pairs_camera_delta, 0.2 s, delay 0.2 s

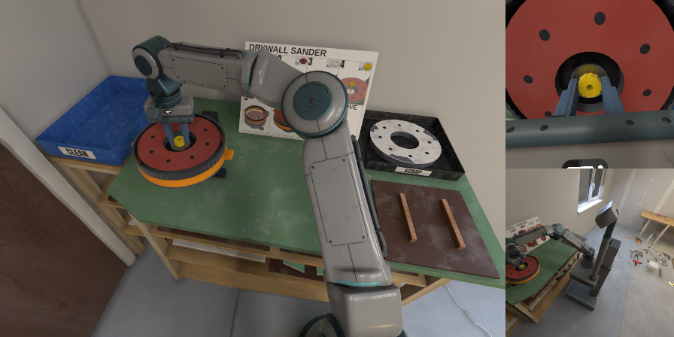R -204 -82 679, -1 67 75, -100 3 -3, 30. Base. Head 8 48. Camera 591, 0 -66 -75

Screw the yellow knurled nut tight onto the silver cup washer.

position x=+0 y=+1 z=+1 rotation rx=-0.5 ry=+37.9 rz=+42.5 grip=-10 | base forward=+0 left=+0 turn_left=+0.0
